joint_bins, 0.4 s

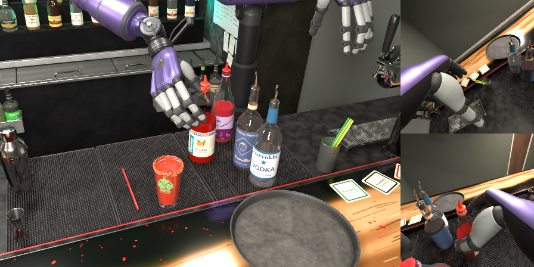R joints -46 80 24 131 19 -35 119, 648 -505 221, 43 56 -71, 82 -57 5, 112, tips 26 14 218, 37 151 219, 7 152 219, -22 153 212, -47 149 193. L joints 100 15 -83 110 -116 98 -88, 662 -42 428, 0 0 -100, -100 0 0, 168, tips 26 18 216, 37 -182 218, 7 -183 219, -22 -184 213, -49 -181 180. Torso joints 787. Camera 1722 -982 865, -77 34 -54, 37 93 5

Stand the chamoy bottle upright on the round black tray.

153 97 81 109 43 169 201 170 128 128 128 128 128 128 128 128 128 128 128 128 128 126 129 128 128 128 128 128 128 128 255 128 128 128 128 128 128 128 128 128 128 128 128 128 128 128 127
